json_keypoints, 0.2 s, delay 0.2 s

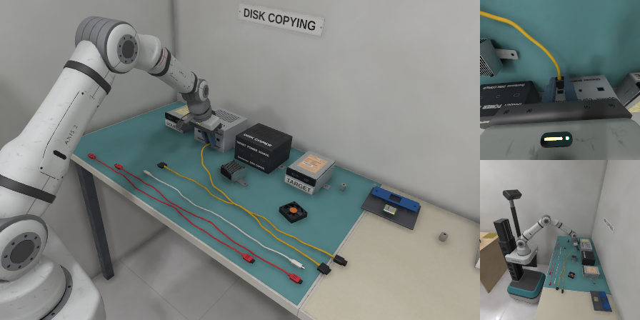R 724 209 57, 33 4 -94, -11 99 0, 16. Base. Camera 44 -546 637, 63 56 -54, 70 -72 7
{"arm": {"points": [684.5, 204.8, 169.6, 726.4, 191.8, 56.5, 722.3, 227.2, 56.6]}, "base": [0.0, 0.0, 0.000]}

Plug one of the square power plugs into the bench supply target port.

{"arm": {"points": [693.6, 204.0, 169.3, 736.1, 198.4, 56.7, 734.0, 218.3, 56.8]}}
